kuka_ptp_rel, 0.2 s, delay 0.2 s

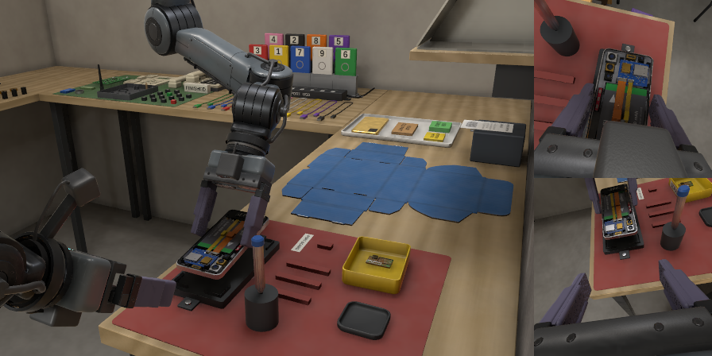R joints -11 40 -13 86 -72 7 168, 272 -216 103, 0 82 -57, 100 0 -1, 90. L joints -12 7 -18 92 -60 -45 -15, 271 -8 64, 0 -61 -80, -100 -1 0, 76. Torso joints 707. Base. Camera 641 -583 426, -42 83 -37, 89 45 -2

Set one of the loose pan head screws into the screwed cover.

L: PTP_REL {A1 0.74, A2 -0.63, A3 -2.04, A4 2.02, A5 -0.17, A6 -7.19, A7 2.86}
L: GRIP(65.9)
